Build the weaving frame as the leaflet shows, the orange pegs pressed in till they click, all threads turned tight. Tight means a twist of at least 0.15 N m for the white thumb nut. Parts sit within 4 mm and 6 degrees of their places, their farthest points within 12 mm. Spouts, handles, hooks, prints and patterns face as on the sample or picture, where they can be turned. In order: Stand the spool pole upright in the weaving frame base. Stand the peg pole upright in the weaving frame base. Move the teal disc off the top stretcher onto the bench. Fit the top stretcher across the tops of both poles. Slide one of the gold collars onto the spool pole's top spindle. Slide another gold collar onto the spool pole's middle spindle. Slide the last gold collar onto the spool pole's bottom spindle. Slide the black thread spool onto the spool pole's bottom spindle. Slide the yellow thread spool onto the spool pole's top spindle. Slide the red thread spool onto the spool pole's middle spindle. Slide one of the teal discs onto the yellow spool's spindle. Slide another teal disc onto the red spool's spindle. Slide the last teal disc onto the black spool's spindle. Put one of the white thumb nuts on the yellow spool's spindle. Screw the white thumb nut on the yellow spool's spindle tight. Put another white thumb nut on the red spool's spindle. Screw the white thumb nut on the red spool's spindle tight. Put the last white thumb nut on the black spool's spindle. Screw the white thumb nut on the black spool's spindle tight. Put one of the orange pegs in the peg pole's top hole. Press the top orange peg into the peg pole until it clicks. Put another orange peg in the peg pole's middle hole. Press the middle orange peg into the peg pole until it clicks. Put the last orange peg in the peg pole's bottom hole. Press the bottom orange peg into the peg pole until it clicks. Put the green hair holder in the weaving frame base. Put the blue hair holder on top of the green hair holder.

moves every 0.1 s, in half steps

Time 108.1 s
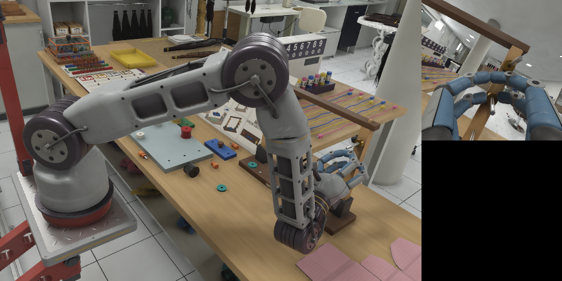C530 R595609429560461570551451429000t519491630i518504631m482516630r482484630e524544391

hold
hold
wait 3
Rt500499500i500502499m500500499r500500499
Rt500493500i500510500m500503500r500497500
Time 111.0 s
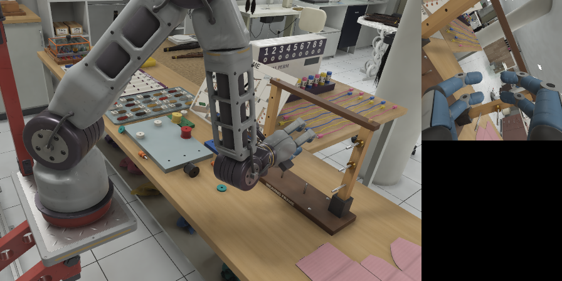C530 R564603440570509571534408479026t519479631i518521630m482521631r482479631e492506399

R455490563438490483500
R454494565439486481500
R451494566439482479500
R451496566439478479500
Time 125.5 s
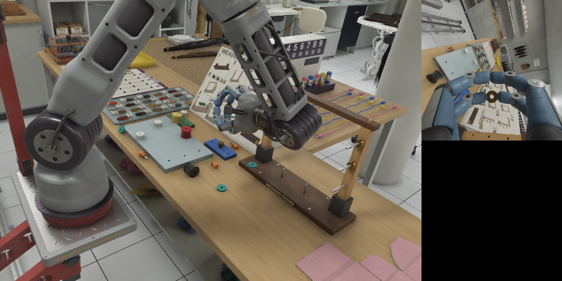C530 R515592450447521582516407534000t519492630i518505630m482516630r482484630e490504403

R569528437528552522500
R573536437528552520500
R577544439529552518500
R581548440529550514500
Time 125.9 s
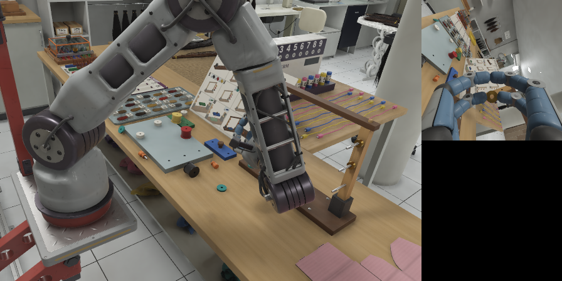C530 R532598437481496598538407503000t519492630i518505630m482516630r482484630e502517387

R586556444526546511500
R586560449521542506500
R586564453518538503500
R584566459517536501500
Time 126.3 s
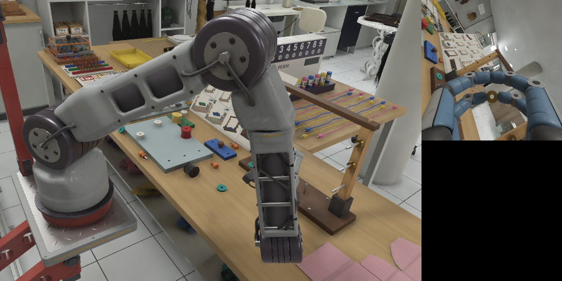C530 R552611425513479597539411475000t519492630i518505630m482516630r482484630e514535376

R579566465514530497500
R570558472510526496500
R548540483507518499500
R525520493503510499500
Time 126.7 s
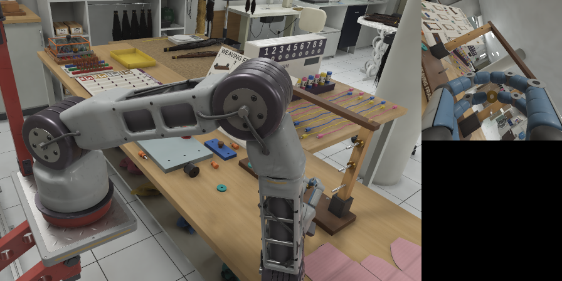C530 R567623419531470590532414461000t519492630i518505630m482516630r482484630e522551372

R509508499
hold
hold
hold
hold
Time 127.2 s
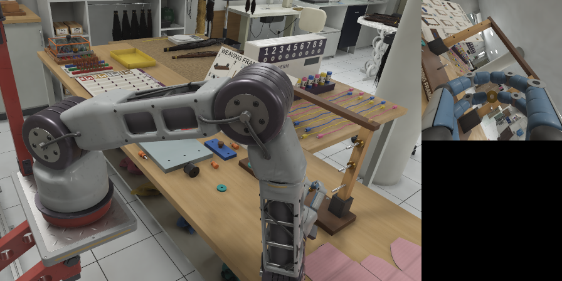C530 R568624419532470590531414460000t519492630i518505630m482516630r482484630e522552372

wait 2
R509502499
R520508499
R532514500
R541518500
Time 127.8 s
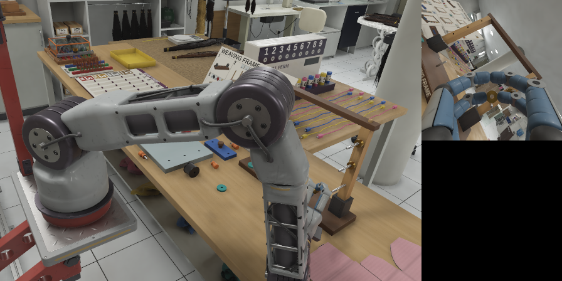C530 R572625419532470590531414460000t519492630i518505630m482516630r482484630e523554372

R545518501
R542514504
R532508511500500500500
R524504514
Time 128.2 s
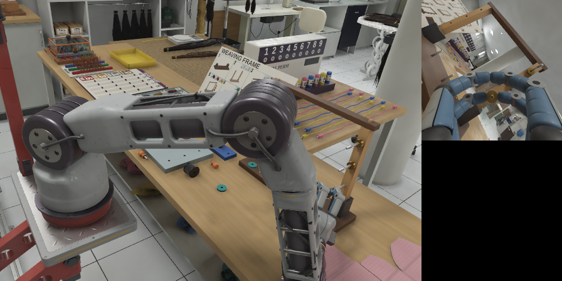C530 R580629420531470590531414461000t519492630i518505630m482516630r482484630e526560375

R519500512
R513500510
R513500510
R516500513
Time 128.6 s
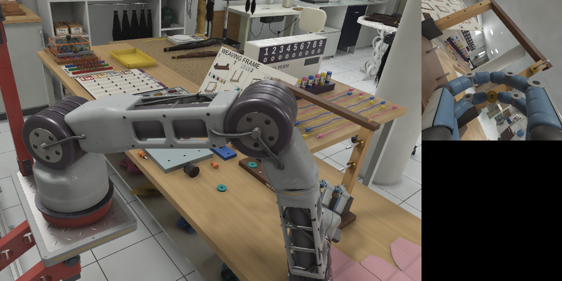C530 R584629422532470590531413461000t519492630i518505630m482516630r482484630e527561377

R520500515
R523502518
R525500519
R525500519
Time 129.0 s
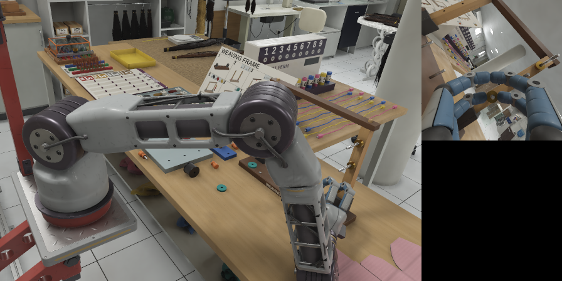C530 R589629426532470590531414461000t519492630i518505630m482516630r482484630e529562380

R525500519
R523500518
R518500514
R511500509
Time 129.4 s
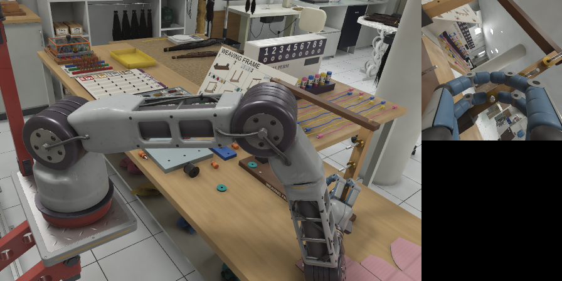C530 R593629429532470590531413461000t519492630i518505630m482516630r482484630e530564383

R507500505
hold
hold
hold
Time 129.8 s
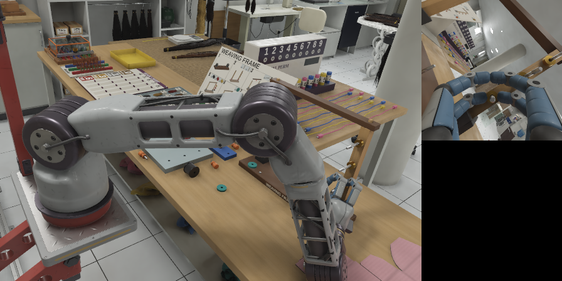C530 R594629430532470590531413461000t519492630i518505630m482516630r482484630e530564383

hold
hold
Rt500499500i500501500m500500499r500499500
Rt500489501i500513501m500507500r500493501
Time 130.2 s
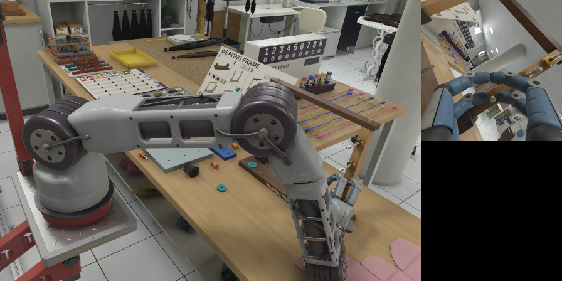C530 R594629430532470590531413461000t519491630i518505630m482516630r482484630e530564384

Rt500480502i500524501m500514501r500486501
Rt500479501i500525500m500515501r500485501
Rm500513501r500484501
Rm500510500r500485501
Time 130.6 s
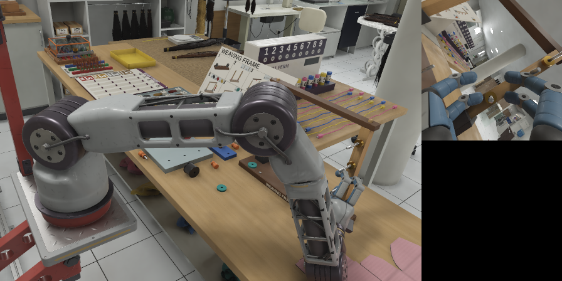C530 R594628430532470590531413461042t519469632i518528631m482529630r482477629e530564383

Rm500508501r500484502
Rt500500499i500505500m500501500r500483502
Ri500506501m500498500r500483502
Rm500496500r500487502
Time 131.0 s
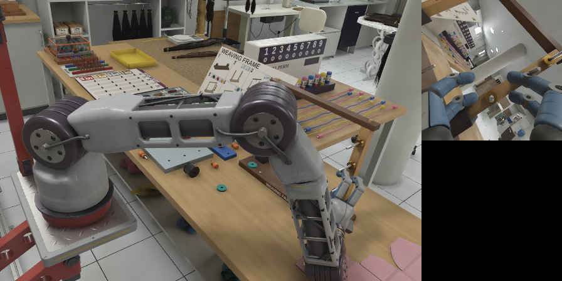C530 R594629429532471590531414461047t519468631i518531630m482535631r482468629e530564383

Ri500504501
Ri500504501
Rr500491503
R499502502i500504501
R494502498r500492503
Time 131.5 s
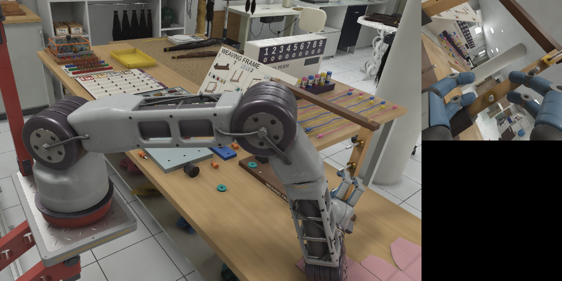C530 R594629429532471590532414461050t519468631i518534631m482532631r482464631e530564383

R482502491
R466500477i500501500r500497502
R454500466r500505499
R449500462i500499499r500508498
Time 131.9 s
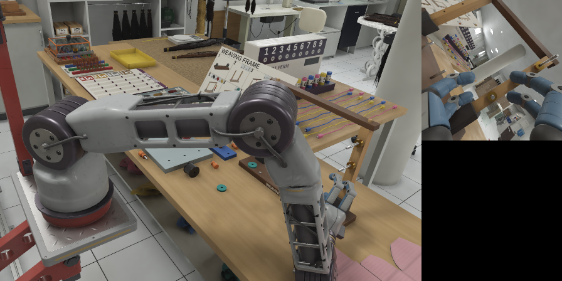C530 R586629424532470590531414460051t519468631i518535631m482532631r482462632e528562379

R441500469500496506500i500498499r500508498
R434502486497490518500i500497500
R425506515495484533500i500498500
R412510540492478546500
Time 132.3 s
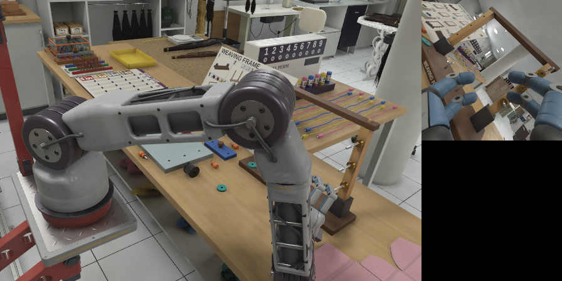C530 R571630423529478593549420465048t519468631i518532631m482532631r482468631e524555374

R404510556487474553500
R401512563484470554500
R399512567481468553500
R398512569477468551500
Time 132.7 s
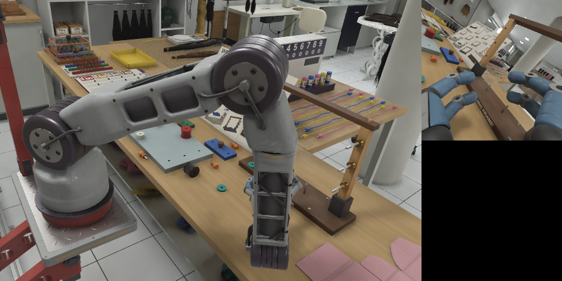C530 R548633437514498599581443488048t519468631i518532631m482532631r482468631e520543379

R398512569474466548500
R398512569472464542500
R398512569468462536500
R400512569466462531500
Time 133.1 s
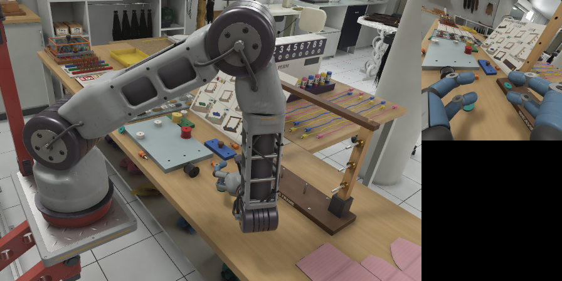C530 R525636451486520597594471520048t519468631i518532631m482532631r482468631e516531391

R400512569463460526500
R400512569459458520500
R404512566461458512500
R410510561463460506500
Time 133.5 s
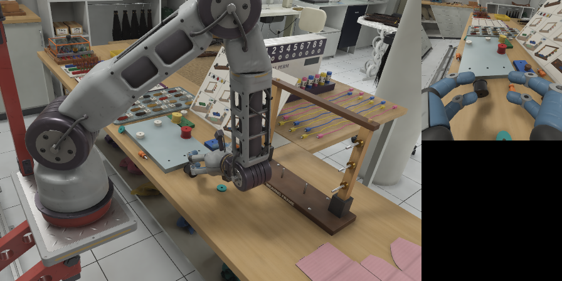C530 R503639465455542579585493552048t519468631i518532631m482532631r482468631e510522411

R433506546472468504500
R461504527485480500500
R483502510492490499500
R494500504
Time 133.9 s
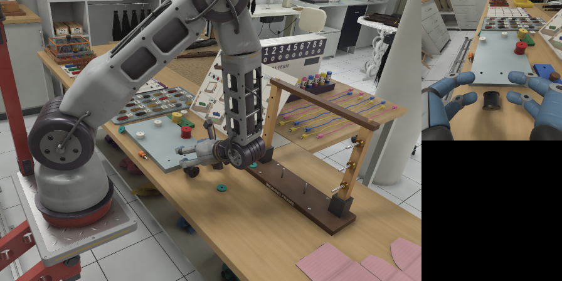C530 R495640469445550567577500563048t519468631i518532631m482532631r482468631e504517422

R499500502500500500500
hold
hold
R500506500
